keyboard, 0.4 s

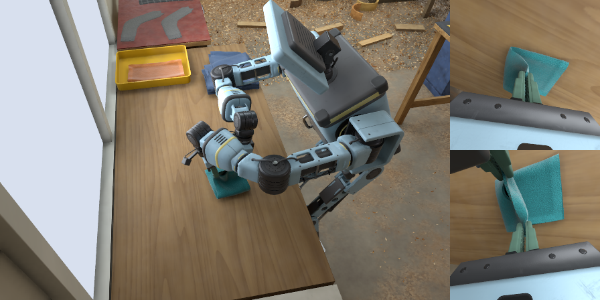R 53 1110 894, -10 97 -22, -31 18 93, 5. L -38 1107 853, 25 96 -9, -32 17 93, 4. Base. Camera 1198, 0 75 66, 100 0 0

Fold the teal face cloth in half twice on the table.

R> a2 f3 w6 k2 x1 L> a3 f4 w9 k1 x1
